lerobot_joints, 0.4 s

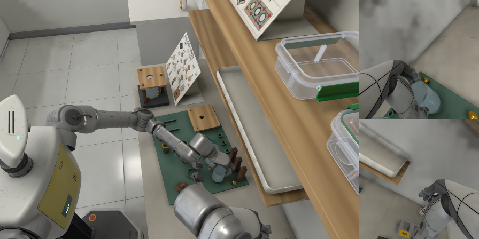R joints 93 58 -48 87 -106 96 -135, 658 -171 529, 0 0 -100, 100 0 0, 104, tips 9 -10 133, 25 112 135, 7 113 135, -11 113 131. L joints 38 37 -40 98 29 -72 42, 715 206 102, 0 -1 -100, -99 14 0, 53, tips 13 -15 134, 26 -84 135, 7 -85 135, -11 -43 71. Torso joints 796. Base. Camera 510 -342 1200, 1 62 -78, 100 -1 0
{"right_j1.pos": 92.7, "right_j2.pos": 58.2, "right_j3.pos": -47.7, "right_j4.pos": 87.1, "right_j5.pos": -106.3, "right_j6.pos": 96.3, "right_j7.pos": -134.7, "right_grip.pos": 100, "right_thumb_x.pos": 8.8, "right_thumb_y.pos": -9.9, "right_thumb_z.pos": 133.1, "right_index_x.pos": 24.9, "right_index_y.pos": 112.2, "right_index_z.pos": 134.9, "right_middle_x.pos": 6.5, "right_middle_y.pos": 112.7, "right_middle_z.pos": 135.3, "right_ring_x.pos": -11.4, "right_ring_y.pos": 113.1, "right_ring_z.pos": 131.3, "left_j1.pos": 38.0, "left_j2.pos": 37.1, "left_j3.pos": -40.3, "left_j4.pos": 98.2, "left_j5.pos": 29.0, "left_j6.pos": -72.2, "left_j7.pos": 42.3, "left_grip.pos": 51, "left_thumb_x.pos": 12.8, "left_thumb_y.pos": -15.1, "left_thumb_z.pos": 133.7, "left_index_x.pos": 25.9, "left_index_y.pos": -83.8, "left_index_z.pos": 135.4, "left_middle_x.pos": 7.0, "left_middle_y.pos": -85.0, "left_middle_z.pos": 135.2, "left_ring_x.pos": -10.6, "left_ring_y.pos": -43.1, "left_ring_z.pos": 70.8, "t1.pos": 796.2, "forward.pos": 0.0, "left.pos": 0.0, "turn_left.pos": 0.0}

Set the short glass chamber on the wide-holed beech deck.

{"right_j1.pos": 92.7, "right_j2.pos": 58.3, "right_j3.pos": -47.7, "right_j4.pos": 87.2, "right_j5.pos": -106.3, "right_j6.pos": 96.3, "right_j7.pos": -134.7, "right_grip.pos": 100, "right_thumb_x.pos": 8.8, "right_thumb_y.pos": -9.9, "right_thumb_z.pos": 133.1, "right_index_x.pos": 24.9, "right_index_y.pos": 112.2, "right_index_z.pos": 134.9, "right_middle_x.pos": 6.5, "right_middle_y.pos": 112.7, "right_middle_z.pos": 135.4, "right_ring_x.pos": -11.4, "right_ring_y.pos": 113.1, "right_ring_z.pos": 131.4, "left_j1.pos": 38.4, "left_j2.pos": 37.4, "left_j3.pos": -40.0, "left_j4.pos": 98.9, "left_j5.pos": 29.5, "left_j6.pos": -73.1, "left_j7.pos": 42.4, "left_grip.pos": 35, "left_thumb_x.pos": 13.8, "left_thumb_y.pos": -30.0, "left_thumb_z.pos": 131.8, "left_index_x.pos": 24.6, "left_index_y.pos": -75.7, "left_index_z.pos": 134.3, "left_middle_x.pos": 7.0, "left_middle_y.pos": -75.9, "left_middle_z.pos": 133.2, "left_ring_x.pos": -10.6, "left_ring_y.pos": -43.1, "left_ring_z.pos": 65.5, "t1.pos": 796.3, "forward.pos": -0.1, "left.pos": 0.2, "turn_left.pos": 0.0}
